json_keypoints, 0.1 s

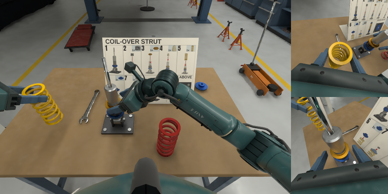R 458 101 148, 27 73 -63, 94 -35 -1, 79. L 441 357 200, 65 -39 -65, -51 -86 0, 64. Base. Head 0 45. Camera 111 1 520, 71 0 -71, 0 -100 0
{"right": {"points": [425.5, 13.5, 222.8, 411.6, 118.7, 148.1, 504.1, 84.0, 147.3]}, "left": {"points": [362.3, 402.8, 277.9, 419.5, 320.3, 199.9, 462.2, 392.8, 199.9]}, "base": [0.0, 0.0, 0.000], "head": [0.002, 0.785]}

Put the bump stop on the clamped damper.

{"right": {"points": [414.4, -18.1, 243.3, 401.0, 87.2, 168.6, 493.3, 52.1, 167.9]}, "left": {"points": [361.5, 402.4, 279.4, 421.4, 324.1, 201.6, 459.2, 388.3, 201.6]}, "base": [-0.2, -0.1, 0.000]}
